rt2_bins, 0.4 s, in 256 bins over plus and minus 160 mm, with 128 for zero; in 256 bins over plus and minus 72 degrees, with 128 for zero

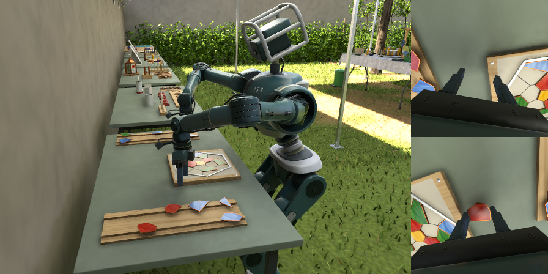R 374 -204 850, 0 -1 -100, -8 -100 1, 47. L 448 169 849, 0 -1 -100, -38 -92 1, 66. Base. Camera 591 1256 1400, -20 -92 -34, -98 21 -1

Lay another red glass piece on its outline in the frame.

0 117 203 127 128 128 200 170 157 203 128 129 128 133 103 128 128 128
